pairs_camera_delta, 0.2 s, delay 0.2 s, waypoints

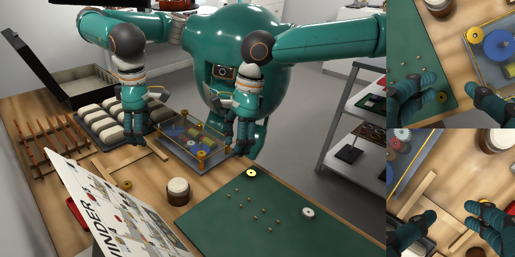R -132 16 640, 1 83 56, -13 56 -82, 35, tips 0 -27 146, 12 25 147, -12 25 147. L 99 42 619, -15 87 46, -25 -48 84, 35, tips 0 27 145, 12 -25 146, -12 -25 147. Base. Camera 1291, -1 -82 -57

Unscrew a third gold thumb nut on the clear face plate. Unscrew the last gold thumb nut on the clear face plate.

R: position x=+50 y=-51 z=+74 rotation rx=+0.5 ry=-1.8 rz=-1.6 grip=-1 thumb thumb_x=+0 thumb_y=+0 thumb_z=+0 index index_x=+0 index_y=+1 index_z=+0 middle middle_x=+0 middle_y=+0 middle_z=+0 | L: position x=-74 y=-8 z=+9 rotation rx=+5.0 ry=+21.4 rz=+3.3 grip=+1 thumb thumb_x=+0 thumb_y=+0 thumb_z=+0 index index_x=+0 index_y=+0 index_z=+0 middle middle_x=+0 middle_y=-1 middle_z=-1 | base forward=-1 left=+0 turn_left=+0.0
